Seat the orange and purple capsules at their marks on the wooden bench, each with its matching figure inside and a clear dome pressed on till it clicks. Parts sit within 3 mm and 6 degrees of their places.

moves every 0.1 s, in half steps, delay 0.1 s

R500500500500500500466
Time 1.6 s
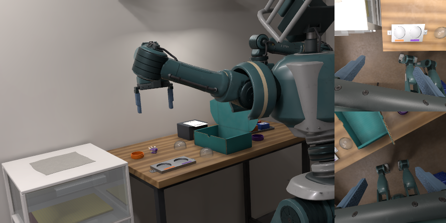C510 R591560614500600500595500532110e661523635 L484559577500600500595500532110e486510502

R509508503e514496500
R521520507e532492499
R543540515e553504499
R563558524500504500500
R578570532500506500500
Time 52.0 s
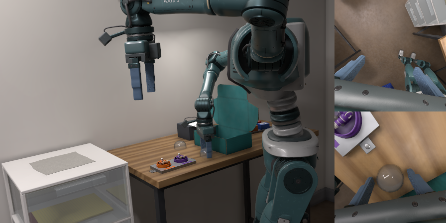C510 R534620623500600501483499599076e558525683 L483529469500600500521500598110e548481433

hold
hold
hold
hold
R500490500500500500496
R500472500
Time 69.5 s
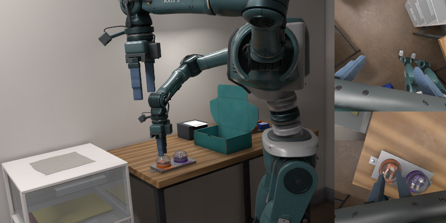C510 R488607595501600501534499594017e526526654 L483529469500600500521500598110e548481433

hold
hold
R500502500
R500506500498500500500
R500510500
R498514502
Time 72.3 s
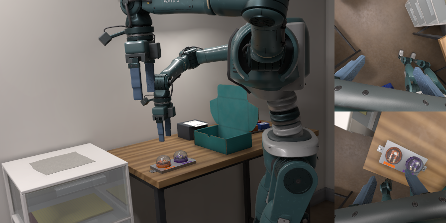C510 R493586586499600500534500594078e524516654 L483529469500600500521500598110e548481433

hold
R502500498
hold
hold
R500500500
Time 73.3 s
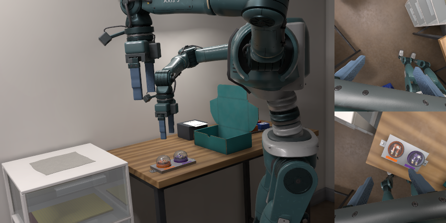C510 R494585585499600500534500594080e524515653 L483529469500600500521500598110e548481433

done
